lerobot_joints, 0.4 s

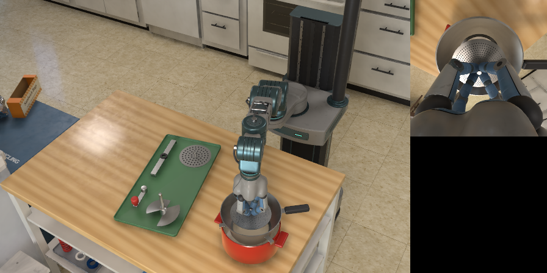R joints 1 -21 49 38 -1 93 -64, 704 163 174, 0 0 -100, 10 99 0, 6, tips 0 -11 156, 13 0 157, 0 14 157, -12 0 157. Torso joints 593. Base. Camera 1553 634 1359, -60 -44 -67, -54 84 -6
{"j1.pos": 1.4, "j2.pos": -20.5, "j3.pos": 49.4, "j4.pos": 38.2, "j5.pos": -1.3, "j6.pos": 92.6, "j7.pos": -63.6, "grip.pos": 4, "thumb_x.pos": 0.0, "thumb_y.pos": -11.2, "thumb_z.pos": 155.9, "index_x.pos": 13.0, "index_y.pos": 0.0, "index_z.pos": 156.8, "middle_x.pos": 0.0, "middle_y.pos": 14.0, "middle_z.pos": 156.8, "ring_x.pos": -12.0, "ring_y.pos": 0.0, "ring_z.pos": 156.6, "t1.pos": 592.7, "forward.pos": 0.0, "left.pos": 0.0, "turn_left.pos": 0.0}

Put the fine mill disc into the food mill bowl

{"j1.pos": 2.2, "j2.pos": -21.8, "j3.pos": 48.4, "j4.pos": 43.6, "j5.pos": 1.2, "j6.pos": 88.2, "j7.pos": -65.5, "grip.pos": 0, "thumb_x.pos": 0.0, "thumb_y.pos": -1.5, "thumb_z.pos": 150.6, "index_x.pos": -8.0, "index_y.pos": 0.0, "index_z.pos": 143.8, "middle_x.pos": -1.0, "middle_y.pos": -6.9, "middle_z.pos": 143.9, "ring_x.pos": 6.1, "ring_y.pos": 0.0, "ring_z.pos": 145.6, "t1.pos": 592.0, "forward.pos": 0.2, "left.pos": 0.0, "turn_left.pos": 0.0}
